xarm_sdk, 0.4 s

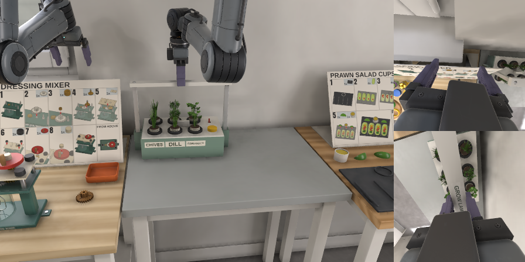R 338 -105 269, 0 0 -100, 100 8 0, 31. L 356 270 332, 34 0 -94, 0 -100 0, 94. Base. Camera -758 -154 617, 89 -1 -45, 0 -100 1
right.set_servo_cartesian([338.2, -105.1, 268.8, 180.0, 0.3, 94.6])
right.set_gripper_position(283)
left.set_servo_cartesian([356.3, 270.2, 332.1, -180.0, -19.9, -0.2])
left.set_gripper_position(850)
base.move(0.0, 0.0, 0.0)

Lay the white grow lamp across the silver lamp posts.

right.set_servo_cartesian([338.8, -104.7, 265.3, 179.9, 0.3, 94.5])
right.set_gripper_position(418)
left.set_servo_cartesian([356.4, 270.2, 332.2, -180.0, -19.9, -0.2])
base.move(0.0, -0.1, 0.0)
